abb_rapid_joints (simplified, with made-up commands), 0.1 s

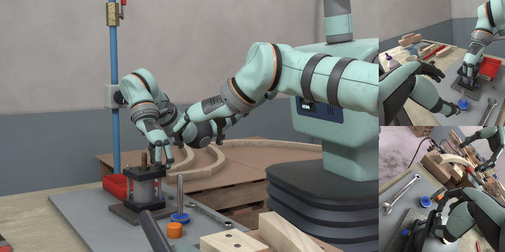R joints 58 15 -20 88 108 -122 0, 495 -6 111, 0 0 -100, -9 100 0, 3, tips 15 25 91, 21 45 92, 5 37 55. L joints 54 76 -36 130 91 -61 85, 448 130 200, -11 -56 -82, -98 20 0, 60, tips 12 -3 105, 20 -75 105, 6 -76 105. Torso joints 222. Base. Camera 705 865 346, -30 -94 -15, -95 31 0
T_ROB_R: MoveAbsJ [58.1,15.0,-19.8,87.8,108.3,-122.2,0.5], v10, fine, tool0;
T_ROB_R: g_MoveTo 3.1;
T_ROB_R: Set_thumb [14.7,25.4,90.9];
T_ROB_R: Set_index [20.7,45.4,91.8];
T_ROB_R: Set_middle [5.3,36.7,55.2];
T_ROB_L: MoveAbsJ [54.4,75.6,-36.2,129.9,91.1,-60.7,85.2], v10, fine, tool0;
T_ROB_L: g_MoveTo 60.1;
T_ROB_L: Set_thumb [12.3,-2.8,104.9];
T_ROB_L: Set_index [20.4,-75.3,105.1];
T_ROB_L: Set_middle [5.6,-75.6,105.2];
Set_torso [222.2];
Set_base [0.0,0.0,0.0];

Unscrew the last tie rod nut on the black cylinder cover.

T_ROB_R: MoveAbsJ [59.2,14.9,-20.1,85.5,110.7,-123.4,-2.4], v100, fine, tool0;
T_ROB_R: g_MoveTo 1.7;
T_ROB_R: Set_thumb [14.7,24.4,90.9];
T_ROB_R: Set_index [21.7,45.4,91.8];
T_ROB_R: Set_middle [5.3,36.7,56.5];
T_ROB_L: MoveAbsJ [54.4,75.6,-36.2,129.8,91.2,-60.7,85.1], v10, fine, tool0;
T_ROB_L: g_MoveTo 60.3;
T_ROB_L: Set_thumb [12.4,-2.5,104.8];
T_ROB_L: Set_index [20.4,-74.9,105.1];
T_ROB_L: Set_middle [5.6,-75.8,105.3];
Set_base [0.1,0.0,0.0];
